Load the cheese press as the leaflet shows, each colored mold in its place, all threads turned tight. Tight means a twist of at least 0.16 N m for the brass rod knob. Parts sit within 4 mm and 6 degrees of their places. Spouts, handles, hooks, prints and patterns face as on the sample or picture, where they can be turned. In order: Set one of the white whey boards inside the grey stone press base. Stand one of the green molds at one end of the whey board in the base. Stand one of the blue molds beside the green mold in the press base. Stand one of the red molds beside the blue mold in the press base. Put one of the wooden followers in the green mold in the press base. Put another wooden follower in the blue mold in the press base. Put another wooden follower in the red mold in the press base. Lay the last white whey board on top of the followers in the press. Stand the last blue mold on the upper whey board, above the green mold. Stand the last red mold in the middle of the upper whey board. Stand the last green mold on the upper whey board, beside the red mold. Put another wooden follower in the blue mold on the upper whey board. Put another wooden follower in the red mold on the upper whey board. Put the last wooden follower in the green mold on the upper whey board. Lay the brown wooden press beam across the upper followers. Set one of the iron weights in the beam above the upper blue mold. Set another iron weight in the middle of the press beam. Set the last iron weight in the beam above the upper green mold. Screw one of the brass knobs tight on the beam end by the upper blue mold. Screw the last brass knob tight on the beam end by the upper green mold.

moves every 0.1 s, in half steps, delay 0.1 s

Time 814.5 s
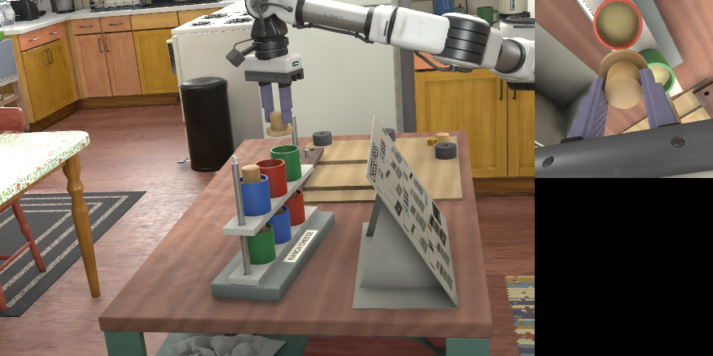C518 R495591611501600501424500565032e580554590

R474550474
R489538489
R496520499
hold
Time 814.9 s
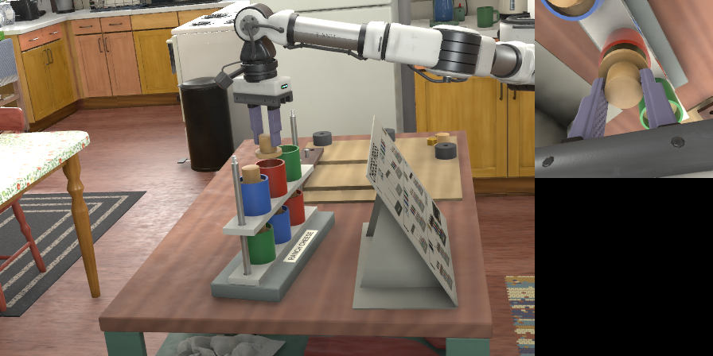C518 R491599606501600501424500565032e577559591

hold
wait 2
R501504502
R501508502
R500512500502500499500
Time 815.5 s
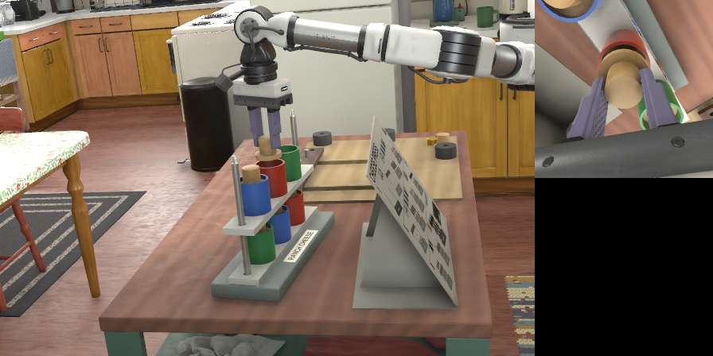C518 R490600606501600501424500565032e577559591

R502512499
R502510499
R500510500
R500510500
